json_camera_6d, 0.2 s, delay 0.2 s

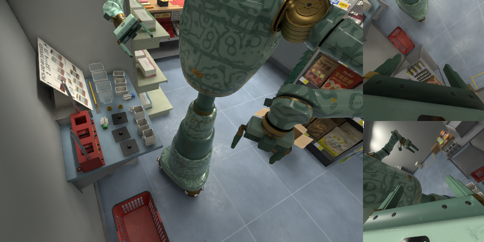R -176 -324 754, 61 77 -18, -75 64 18, 110. L 220 95 546, -11 63 77, 91 37 -17, 110. Base. Camera 1680, 10 -63 -77
{"right": {"position": [-0.176, -0.324, 0.754], "rotation": [-0.256, -0.030, -0.966, -0.751, 0.635, 0.179], "gripper": 0.110}, "left": {"position": [0.220, 0.095, 0.546], "rotation": [0.389, -0.686, 0.614, 0.915, 0.368, -0.169], "gripper": 0.110}, "base": [0.000, 0.000, 0.000]}

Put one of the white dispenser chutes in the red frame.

{"right": {"position": [-0.213, -0.325, 0.752], "rotation": [-0.651, 0.075, -0.756, -0.634, 0.494, 0.595], "gripper": 0.110}, "left": {"position": [0.220, 0.095, 0.546], "rotation": [0.389, -0.686, 0.614, 0.915, 0.368, -0.169], "gripper": 0.110}, "base": [0.000, 0.000, 0.000]}
